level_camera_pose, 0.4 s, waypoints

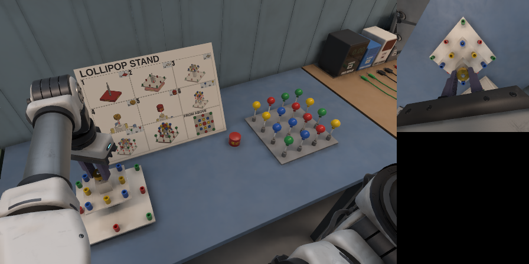R -239 476 332, 0 100 1, -98 0 19, 25. Base. Camera 636, -1 72 70, 100 2 0
R440619333500600501402500519025 B500500500

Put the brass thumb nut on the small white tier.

R440620333500600500402500519017
